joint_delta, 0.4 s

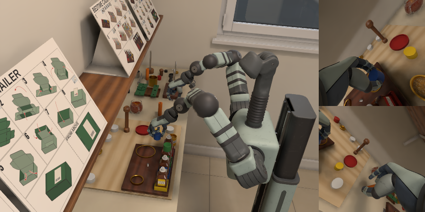R joints 167 57 56 129 82 -15 -18, 401 -277 181, 0 1 -100, 99 -13 0, 15, tips 13 20 104, 13 58 105, 5 37 62, -8 34 55. L joints 141 -7 69 102 65 -9 18, 449 -72 97, 0 -1 -100, -100 -1 0, 26, tips 13 -20 104, 20 -58 105, 4 -58 105, -8 -35 48. Torso joints 534. Base. Camera 321 1165 977, 9 -86 -51, -99 -14 6

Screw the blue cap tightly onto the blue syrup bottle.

R500500500499500499499501t500500500i500500500m500500500r500500500 L564485483486558395612485t502480494i499510498m500511496r500500500 B500500500
